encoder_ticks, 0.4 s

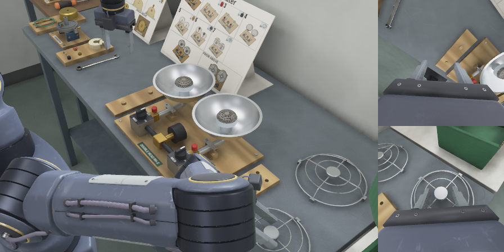R joints 51 54 43 123 42 -74 128, 475 -380 30, 52 -53 -67, -71 -70 0, 54. L joints 31 30 32 90 -39 69 -133, 488 318 164, 0 1 -100, 55 -83 -1, 68. Torso joints 570. Base. Camera 39 -691 765, 44 62 -65, 81 -58 -1
2633,2657,2539,3444,2524,1205,3502,54,2403,2390,2416,3070,1602,2828,538,68,570,0,0,2048

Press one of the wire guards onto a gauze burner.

2632,2655,2540,3443,2527,1207,3499,25,2403,2390,2416,3070,1602,2828,538,68,570,0,0,2048
